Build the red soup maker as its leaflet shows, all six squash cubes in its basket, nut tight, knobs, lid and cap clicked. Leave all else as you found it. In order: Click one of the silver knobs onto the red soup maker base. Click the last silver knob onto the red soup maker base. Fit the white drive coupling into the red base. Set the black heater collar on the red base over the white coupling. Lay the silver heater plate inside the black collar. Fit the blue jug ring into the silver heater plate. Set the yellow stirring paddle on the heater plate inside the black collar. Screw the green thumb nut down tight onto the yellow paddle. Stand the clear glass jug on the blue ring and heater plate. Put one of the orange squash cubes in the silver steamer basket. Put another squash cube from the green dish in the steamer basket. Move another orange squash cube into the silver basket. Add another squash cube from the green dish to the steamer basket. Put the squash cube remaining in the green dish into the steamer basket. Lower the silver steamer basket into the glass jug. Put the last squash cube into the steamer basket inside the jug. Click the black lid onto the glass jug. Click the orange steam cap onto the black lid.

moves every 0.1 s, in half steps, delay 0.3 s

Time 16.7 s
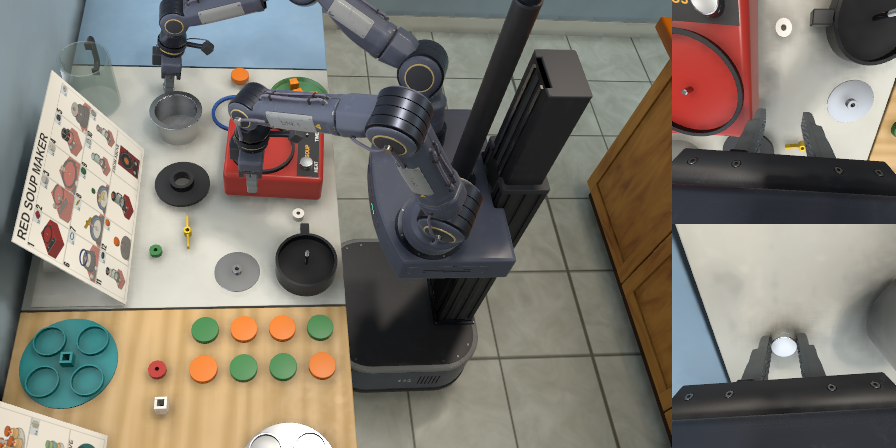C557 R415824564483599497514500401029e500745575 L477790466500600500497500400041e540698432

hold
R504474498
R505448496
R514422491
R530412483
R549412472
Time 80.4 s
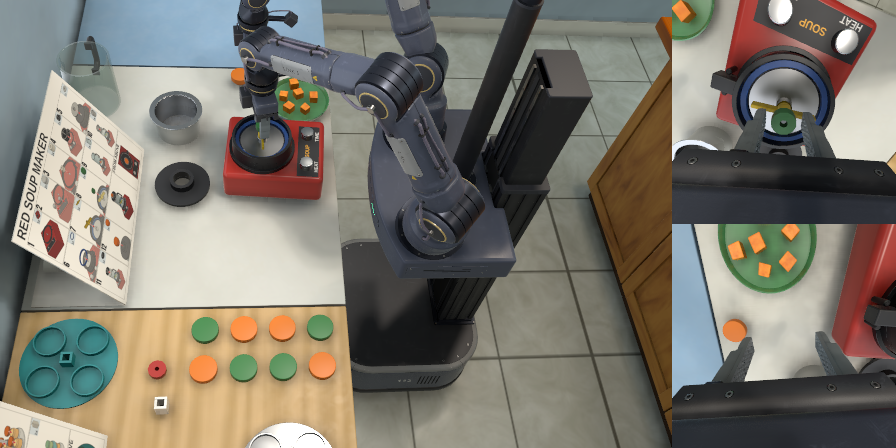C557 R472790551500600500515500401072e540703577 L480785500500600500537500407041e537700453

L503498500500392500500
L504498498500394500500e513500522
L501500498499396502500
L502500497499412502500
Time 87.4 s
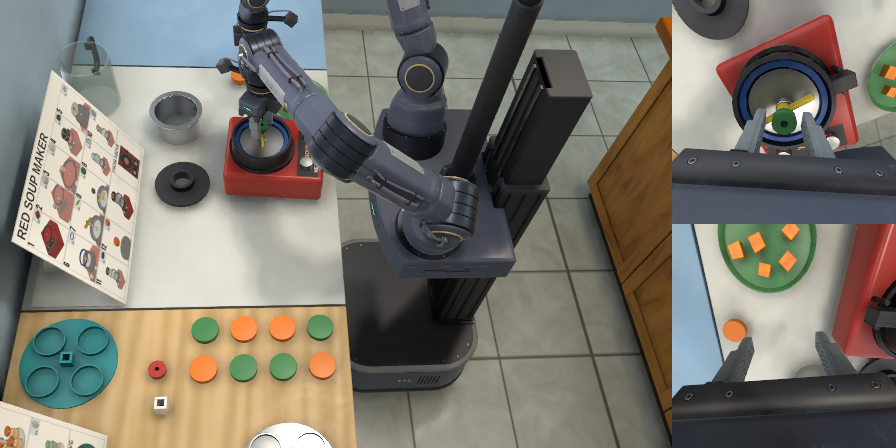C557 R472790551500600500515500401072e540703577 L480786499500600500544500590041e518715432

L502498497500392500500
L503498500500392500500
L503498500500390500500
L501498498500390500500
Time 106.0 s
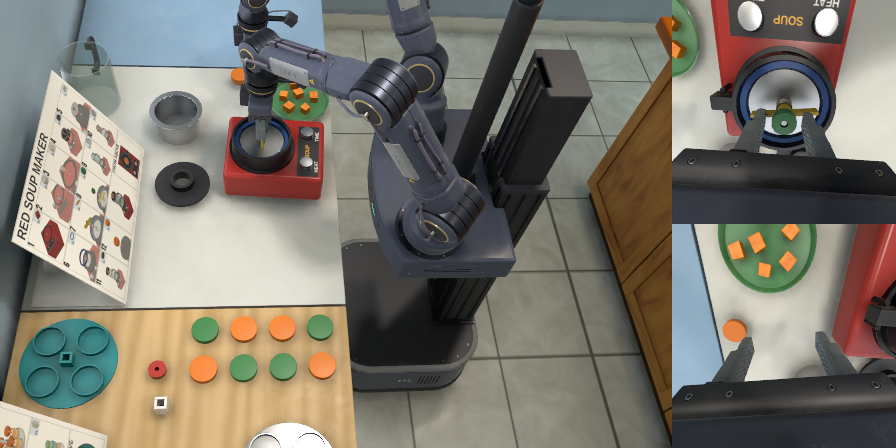C557 R472790551500600500515500401072e540703577 L480786500500600500508500400042e534701450

L502498497500390500500
L502498497500392500500
L501498498500390500500
L503500500500394500500
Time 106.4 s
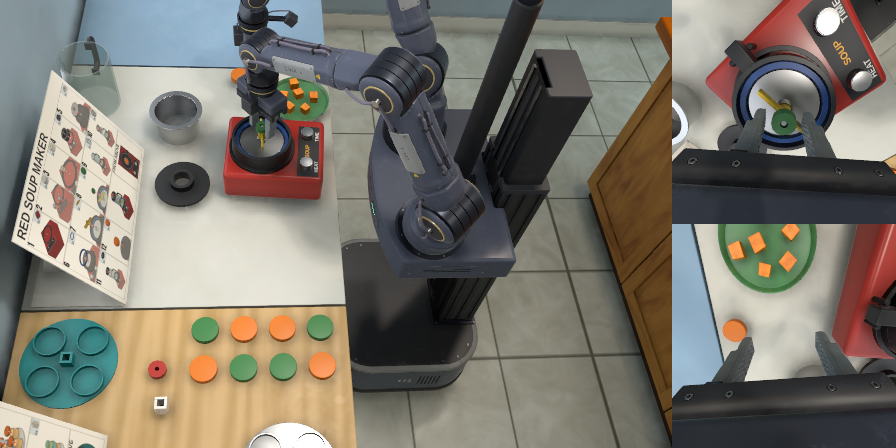C557 R472790551500600500515500401072e540703577 L480786500500600500577500436042e538700455

L503500500500396500500
L502498497499412502500
L502498497499438502500
L502500497500466500500
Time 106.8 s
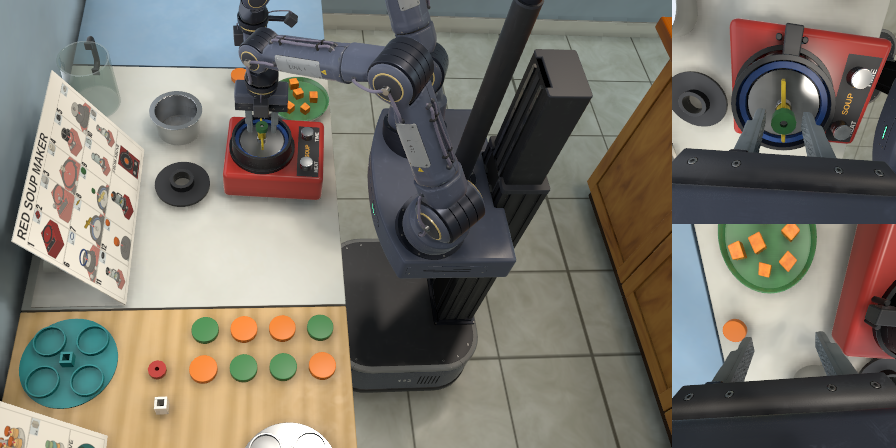C557 R472790551500600500515500401072e540703577 L480786500500600500599500512042e542699461

hold
L501498498500498500500
hold
hold
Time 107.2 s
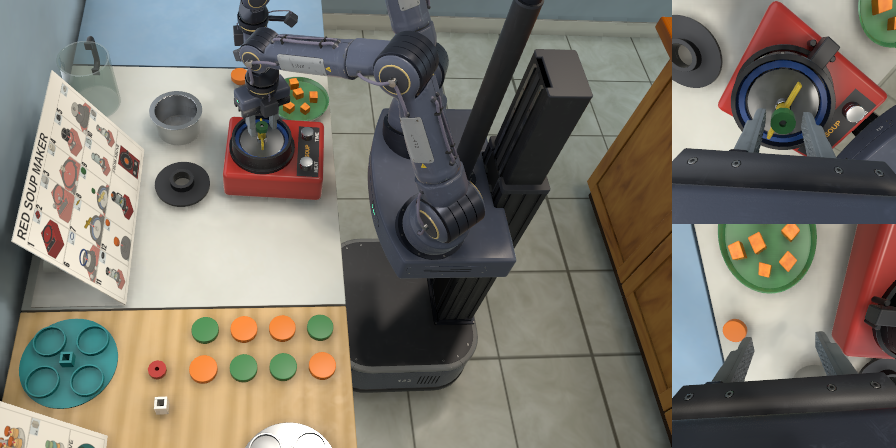C557 R472790551500600500515500401072e540703577 L480786500500600500587500549042e544699465

L502498497500502500460
hold
hold
hold
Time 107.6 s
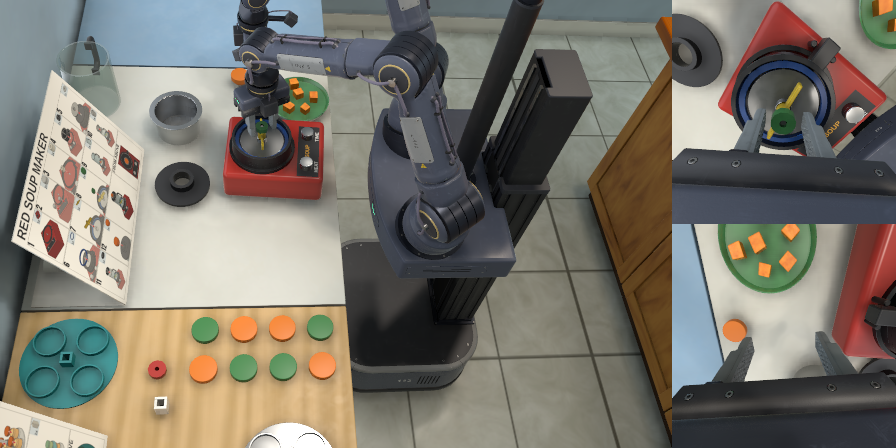C557 R472790551500600500515500401072e540703577 L480786500500600500587500549042e544699465

hold
hold
L503500500502504501500
L503500500502528501500
L503500500500556500500
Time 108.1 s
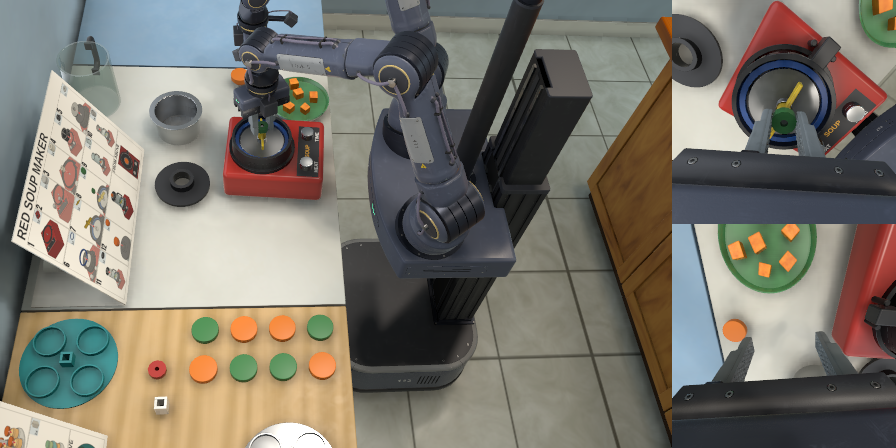C557 R472790551500600500515500401072e540703577 L480786499500600500587500549027e544699465

L503500500500584500500
L503500500500600500500
L501500498500606500500
L503500500500608500500
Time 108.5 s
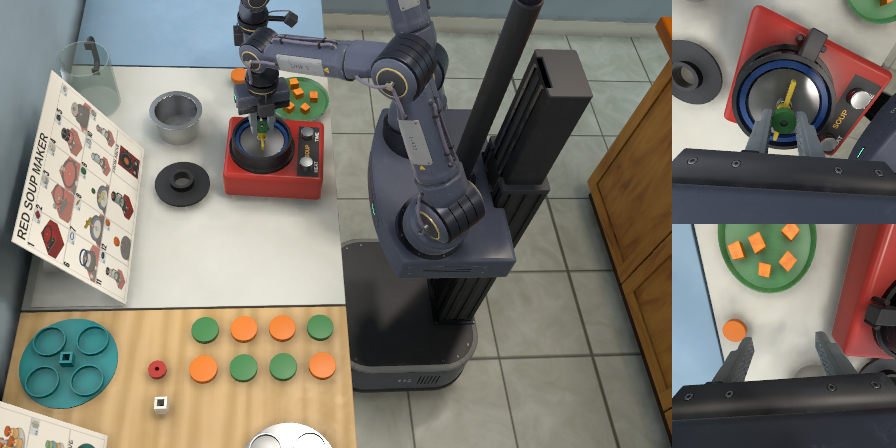C557 R472790551500600500515500401072e540703577 L480786499500600500599500513027e543699462

L503500500500610500500
L504500498501608498500
L504500498501608498500
L504500498501612498500
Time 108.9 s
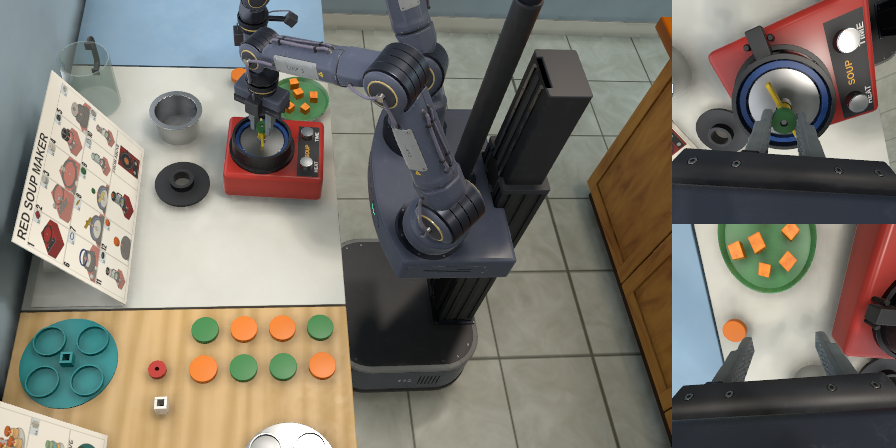C557 R472790551500600500515500401072e540703577 L480786500500600499578500438027e539700456

L504500498501608498500
L504500498501608498500
L504500498501608498500
L504500498500608500500
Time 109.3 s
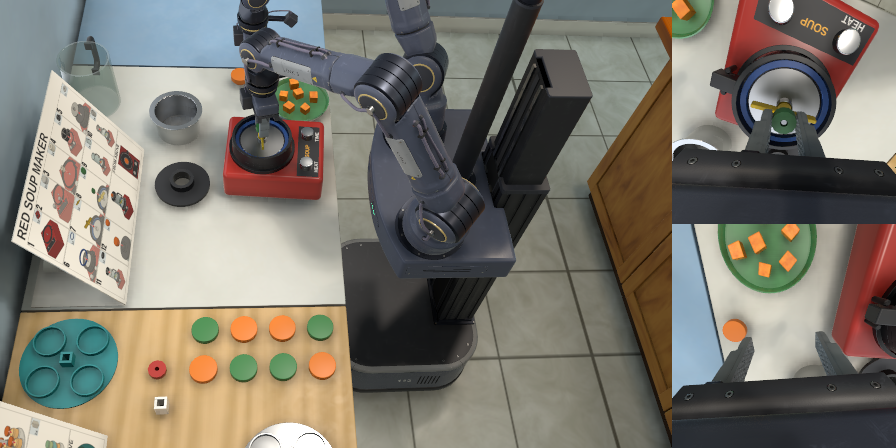C557 R472790551500600500515500401072e540703577 L480786500499600500509500400027e535701450

L502500497500610500500
L502500497498608499500
L502500497498608499500
L502500497500610500500
